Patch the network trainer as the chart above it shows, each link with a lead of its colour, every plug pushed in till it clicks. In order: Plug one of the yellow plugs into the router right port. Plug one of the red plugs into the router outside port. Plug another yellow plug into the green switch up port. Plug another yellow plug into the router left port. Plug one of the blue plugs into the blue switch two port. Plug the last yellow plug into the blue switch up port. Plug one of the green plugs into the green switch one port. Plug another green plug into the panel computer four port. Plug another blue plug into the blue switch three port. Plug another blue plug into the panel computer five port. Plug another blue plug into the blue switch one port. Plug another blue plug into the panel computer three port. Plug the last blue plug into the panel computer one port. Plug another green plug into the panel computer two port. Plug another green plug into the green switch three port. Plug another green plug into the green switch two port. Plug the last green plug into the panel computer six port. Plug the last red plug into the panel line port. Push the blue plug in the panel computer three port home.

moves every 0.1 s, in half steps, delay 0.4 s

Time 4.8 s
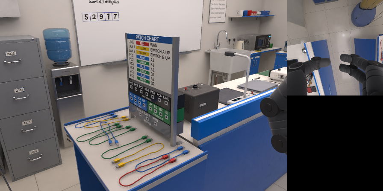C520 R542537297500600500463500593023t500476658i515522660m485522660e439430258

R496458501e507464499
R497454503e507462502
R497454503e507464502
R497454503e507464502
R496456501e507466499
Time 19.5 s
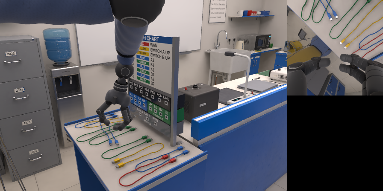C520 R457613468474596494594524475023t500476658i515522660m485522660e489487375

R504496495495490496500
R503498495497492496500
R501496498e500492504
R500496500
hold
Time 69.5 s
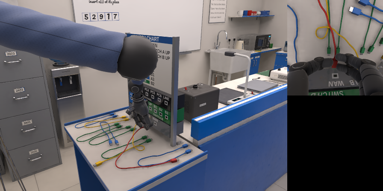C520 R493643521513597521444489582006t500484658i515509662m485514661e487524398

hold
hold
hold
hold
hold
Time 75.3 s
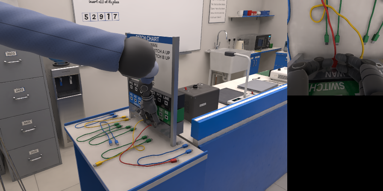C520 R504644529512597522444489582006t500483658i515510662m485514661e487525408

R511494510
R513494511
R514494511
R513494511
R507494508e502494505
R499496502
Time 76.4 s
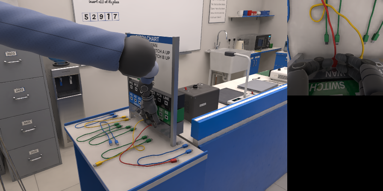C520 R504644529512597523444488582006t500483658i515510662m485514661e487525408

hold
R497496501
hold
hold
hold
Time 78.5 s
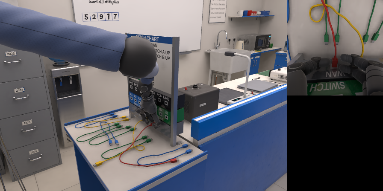C520 R504644529512597523444488582024t500476659i515523660m485523660e487525407

R442480454493468496500
R442484454488450497500e506474474
R446488456487436496500e506470487
R452492461485430495500e506472492
R455494465487430496500e505474498
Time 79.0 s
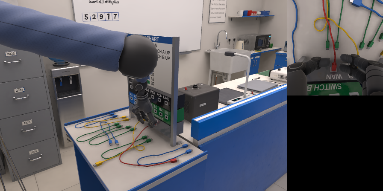C520 R496640523512597522439490579023t500476659i515523660m485522660e488523401

R459494466487428496500e505476498
R460494467487428498500
R460496467489428499500
R462496468491428500500
R465498467491428500500
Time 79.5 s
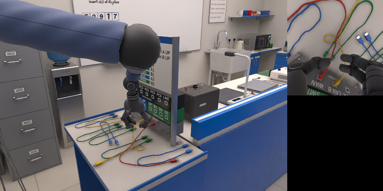C520 R482638512506598517406500535023t500476659i515523660m485522660e489516396

R466496470493428501500e504478502
R463498471493428501500e505476504
R465500472494428504500
R466500470496428505500
R467500468497428505500
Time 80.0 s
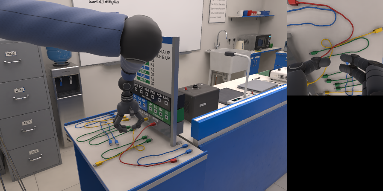C520 R472637502499599510405502468023t500476659i515523660m485522660e490511395

R463502466497428505500
R462502468499430506500e502486501
R462502468500428509500
R462502468500428509500
R459506465502430510500
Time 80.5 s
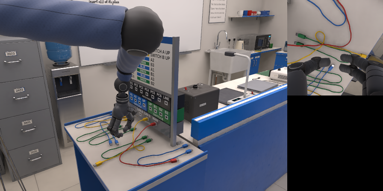C520 R463638494492600503446498416023t500476659i515523660m485522660e491506395

R457508461504430511500
R454510458503430512500e501494498
R452512457504436511500
R454516458505448509500
R458522459503462508500
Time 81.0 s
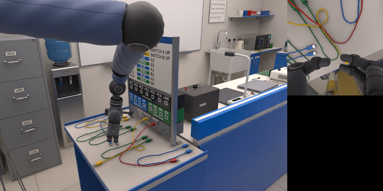C520 R453639485485599496510498401023t500476659i515523660m485522660e491504396

R466524470500482504500
R475522479
R484516488500500500500
R493508496
R497502501
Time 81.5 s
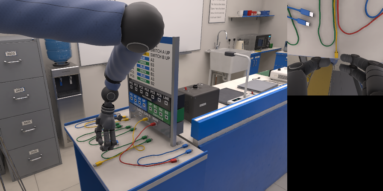C520 R442644473480597491559505419023t500476659i515523660m485522660e491504394

R497500501
hold
hold
R497506501
R497516501500498500500
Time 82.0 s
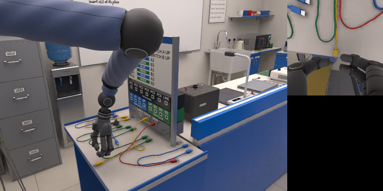C520 R439648470479597490561505421023t500476659i515523660m485522660e490507393

R498528499
R498536499500496500500
R498540499e497520510
R499538502500498500500
R497532501
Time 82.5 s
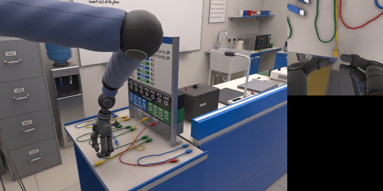C520 R439650470479597490561505421023t500476659i515523660m485522660e490509394

R496526500
R498516499
R498510499
R497506501
R497504501
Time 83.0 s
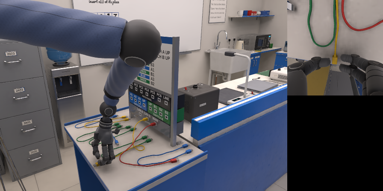C520 R439661470479597489563505422023t500476659i515523660m485522660e489514397

Ri500500501
hold
hold
Rt500505500i500496501m500495500
R499500502
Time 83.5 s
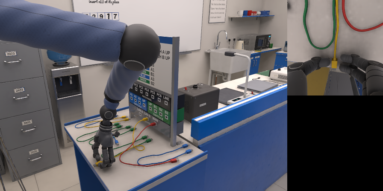C520 R439664470479597490563505422023t500476659i515522659m485522660e489516398

Rm500495500
R497498501t500503500i500497501m500495500
Rt500503500i500497501m500495500
Rt500498500i500496501m500501500
Ri500496501m500501500
Ri500496501
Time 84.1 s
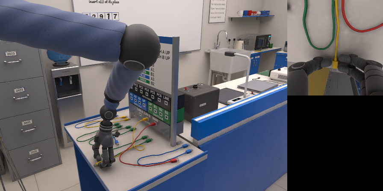C520 R439664470479597490563505422014t500481659i515518659m485517660e489516398

Ri500496501
Ri500496501
Ri500495501
Rt500504498i500499499m500498499
Rt500509496i500497497m500494497
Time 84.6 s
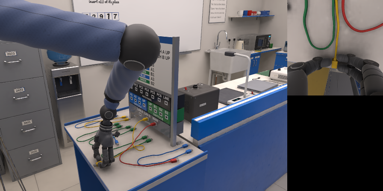C520 R439664470479597490563505422012t500479659i515512660m485517660e489516398

Rt500513493i500493495m500490495
Rt500509496i500494497m500492497
hold
R498500499m500493497
Rt500509496i500493497m500492496
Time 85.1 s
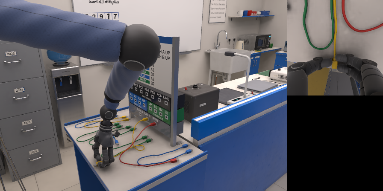C520 R439664470479597490563505422008t500482658i515509659m485516660e489516398

Rt500511495i500492496m500491496
Rt500512494i500491496m500490495
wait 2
R497490501t500517491i500487493m500486493
R499480502t500518490i500486492m500485492
R502464505i500486492
R504450511500502500500t500514492i500488494m500488494
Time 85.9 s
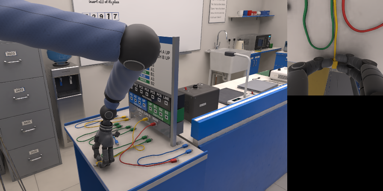C520 R439664470479597490563505422007t500483658i515509659m485515660e489516398

R508442520499514497500
R514440527496530494500
R517444533495544491500
R520448536495556488500t500516490i500486492m500487493e504478497
R520456536496562489500t500518489i500485491m500485492e502482501
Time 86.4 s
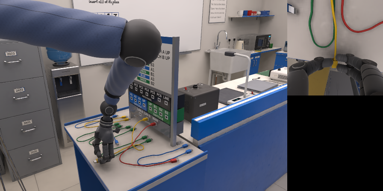C520 R440657471479597490562505422006t500483659i515510660m485515660e490513396

R520460536496562489500t500519488i500483490m500484491
R521466535496562489500
R519470534498564490500
R519472534500564491500t500520487m500483491
R518474531500564491500
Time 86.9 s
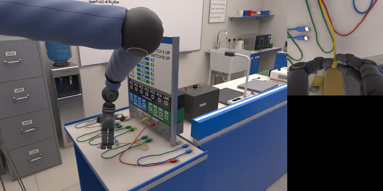C520 R445644480484598494525499403006t500483659i515510661m485514660e491506396

R518476531502564492500e500498500
R517478533504564493500
R519478534504564493500
R520480532503564495500
R520480532504564495500
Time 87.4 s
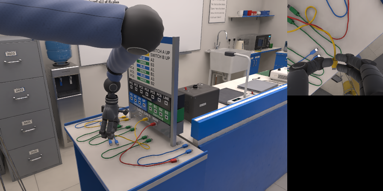C520 R452636489490600500466497406006t500483659i515510661m485514660e491506396

R518482531506564496500e499502502
R520484532508564497500
R520484532508564497500
R520484532507564499500
R521484535509564500500
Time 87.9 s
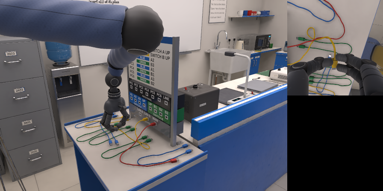C520 R458631498498600507419502442006t500483659i515510661m485514660e491506397

R523486536511564501500
R523486536511562501500e499510502
R526486537513562502500e499506506
R528486538513562502500
R530488539514562503500
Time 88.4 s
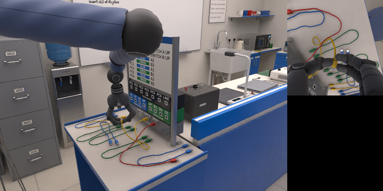C520 R464628507504599513400505498006t500483659i515510661m485514660e491508398

R533490543515562505500
R537492547515560505500
R543492552513554504500e498512523
R545496553510536503500
R546498551506518501500
